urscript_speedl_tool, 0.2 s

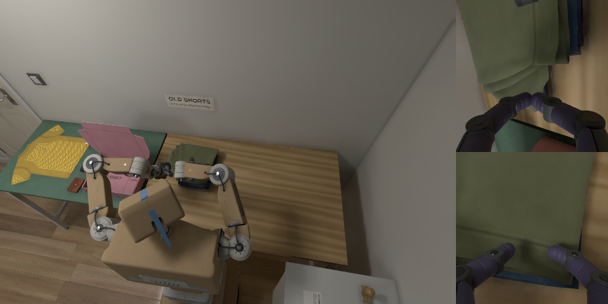R -240 1240 770, 5 87 49, 100 0 -9, 35, tips 0 -26 146, 0 25 146. L -391 1197 780, 19 81 56, -25 59 -77, 0, tips 0 7 144, 0 -7 147. Base. Camera 2144, -4 80 60, 100 5 0

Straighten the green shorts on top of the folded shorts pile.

speedl(in_tool([-0.026, -0.009, 0.054, 0.02, 0.03, 0.01]), a=5) # right
rq_move(185) # right
set_thumb([0.000, 0.000, 0.000]) # right
set_index([0.000, 0.000, 0.000]) # right
speedl(in_tool([0.000, 0.000, 0.000, 0.00, 0.00, 0.00]), a=5) # left
rq_move(255) # left
set_thumb([0.000, 0.000, 0.000]) # left
set_index([0.000, 0.000, 0.000]) # left
set_base([0.000, 0.000, 0.00])
